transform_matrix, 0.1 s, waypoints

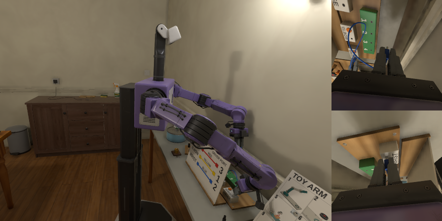R 512 -262 852, -23 52 -82, -91 -40 1, 11. L 557 -18 956, 11 -25 -96, 92 40 0, 11. Base. Camera 248 -1018 1442, -13 95 -28, 99 16 6
right matrix: 0.329 -0.915 -0.234 0.512 -0.755 -0.404 0.517 -0.262 -0.567 0.007 -0.824 0.852; gripper: 0.011
left matrix: -0.386 0.916 0.112 0.557 0.882 0.402 -0.248 -0.018 -0.272 0.003 -0.962 0.956; gripper: 0.011
base: 0.000 0.000 0.000

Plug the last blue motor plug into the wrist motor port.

right matrix: 0.336 -0.915 -0.223 0.512 -0.759 -0.403 0.512 -0.261 -0.558 -0.002 -0.830 0.846; gripper: 0.000
left matrix: -0.382 0.916 0.121 0.557 0.881 0.401 -0.250 -0.018 -0.278 0.011 -0.961 0.956; gripper: 0.000
